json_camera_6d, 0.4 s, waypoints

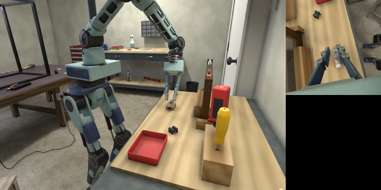R 140 6 854, -13 98 -15, -95 -8 31, 26. Camera 398, -3 -94 -35
{"arm": {"position": [0.140, 0.006, 0.854], "rotation": [-0.291, -0.182, -0.939, -0.947, -0.081, 0.310], "gripper": 0.026}}

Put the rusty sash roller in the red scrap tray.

{"arm": {"position": [0.185, -0.108, 0.753], "rotation": [-0.301, -0.184, -0.935, -0.942, -0.094, 0.322], "gripper": 0.034}}
